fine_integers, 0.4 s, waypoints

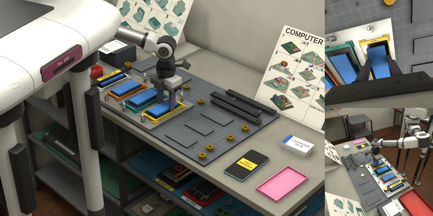R 645 -86 897, 0 0 -100, -27 -96 0, 45. Base. Camera -774 -891 1929, 73 42 -54, 49 -87 -2
64525,-8578,89654,-31088,4358,69,4530,0,0,0

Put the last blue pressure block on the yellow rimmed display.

64531,-8580,89658,-31097,4361,106,6030,21,3,0
